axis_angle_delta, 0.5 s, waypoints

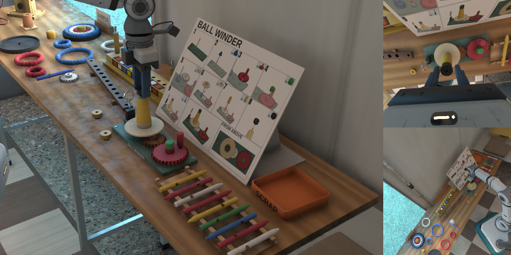R 568 42 154, -1 1 -100, 35 -94 -1, 39. Base. Camera 536 -1147 745, 11 85 -51, 99 -13 0

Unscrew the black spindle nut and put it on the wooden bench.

position: 0.0 0.0 0.0; rotation: -0.02 0.01 1.00 6.1; gripper: 2.4
base: 0.0 0.0 0.0
